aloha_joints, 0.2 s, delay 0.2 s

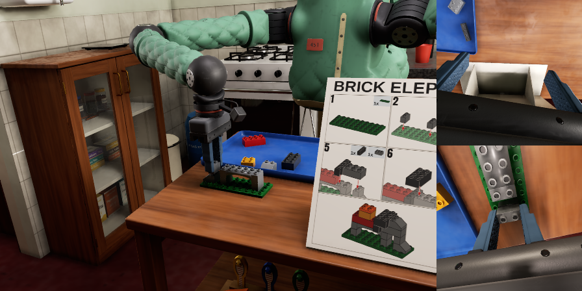R joints 90 25 -95 90 -90 85 -32, 827 3 50, 0 0 -100, 99 14 0, 30. L joints 145 76 -125 119 109 -100 41, 581 468 319, 0 0 -100, 0 100 0, 110. Torso joints 560. Camera 1479 538 400, -74 -58 -34, -60 80 -7
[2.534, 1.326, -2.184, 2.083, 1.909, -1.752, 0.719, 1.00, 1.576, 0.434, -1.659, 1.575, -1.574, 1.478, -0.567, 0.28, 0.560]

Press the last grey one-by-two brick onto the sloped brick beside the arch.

[2.533, 1.325, -2.184, 2.081, 1.909, -1.752, 0.718, 1.00, 1.567, 0.433, -1.663, 1.571, -1.581, 1.469, -0.568, 0.18, 0.560]
